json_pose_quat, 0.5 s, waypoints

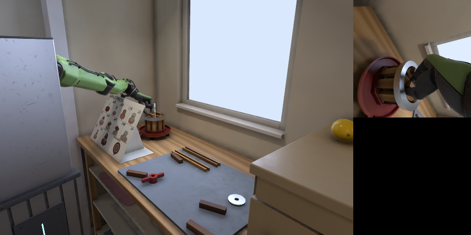R 200 -797 145, -53 13 -84, -25 -97 1, 4, tips 15 33 125, 16 59 126, 7 45 63, -10 43 56. Camera -805 187 529, 60 -75 -28, -78 -62 0
{"arm": {"position": [0.200, -0.797, 0.145], "rotation": [0.032, -0.951, 0.123, 0.282], "gripper": 0.004, "thumb": [0.015, 0.033, 0.125], "index": [0.016, 0.059, 0.126], "middle": [0.007, 0.045, 0.063], "ring": [-0.010, 0.043, 0.056]}}

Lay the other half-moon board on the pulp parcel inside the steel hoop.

{"arm": {"position": [0.200, -0.797, 0.143], "rotation": [0.035, -0.949, 0.127, 0.287], "gripper": 0.012, "thumb": [0.016, 0.028, 0.124], "index": [0.016, 0.064, 0.125]}}
